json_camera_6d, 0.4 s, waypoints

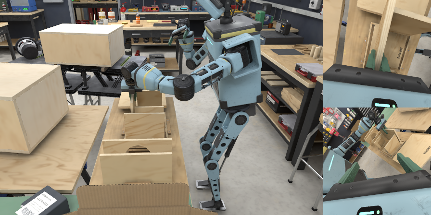R 104 -456 1692, -28 75 -60, -78 19 60, 110. L -162 -52 1423, -1 68 74, 100 -2 3, 12. Base. Camera 1606, 0 -88 -47
{"right": {"position": [0.104, -0.456, 1.692], "rotation": [-0.563, -0.635, -0.529, -0.777, 0.190, 0.600], "gripper": 0.110}, "left": {"position": [-0.162, -0.052, 1.423], "rotation": [-0.040, -0.735, 0.677, 0.999, -0.023, 0.034], "gripper": 0.012}, "base": [0.000, 0.000, 0.000]}

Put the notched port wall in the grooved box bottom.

{"right": {"position": [0.104, -0.456, 1.692], "rotation": [-0.563, -0.635, -0.528, -0.777, 0.190, 0.600], "gripper": 0.110}, "left": {"position": [-0.156, -0.050, 1.423], "rotation": [-0.040, -0.729, 0.683, 0.999, -0.023, 0.034], "gripper": 0.000}, "base": [0.000, 0.000, 0.000]}
